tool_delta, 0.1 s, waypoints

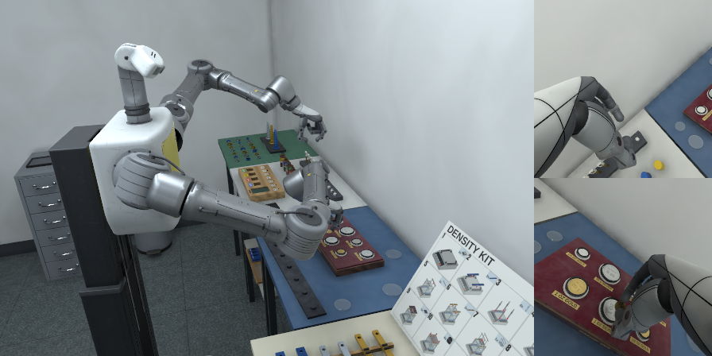R 158 777 1293, 1 100 1, 96 -1 29, 4, tips 17 37 122, 18 66 124, 7 48 68, -11 47 60. L 133 558 1591, 0 100 0, -100 0 -5, 14, tips 16 -29 123, 18 -72 124, 7 -47 80, -11 -44 71. Base. Camera 851, -3 40 91, 100 6 0

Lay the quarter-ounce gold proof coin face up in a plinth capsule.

R560549508499500498496t500510496i502489495m500500500r500500500 L500500500500500500501t500499500i501501500m500500500r500500499 B500500500
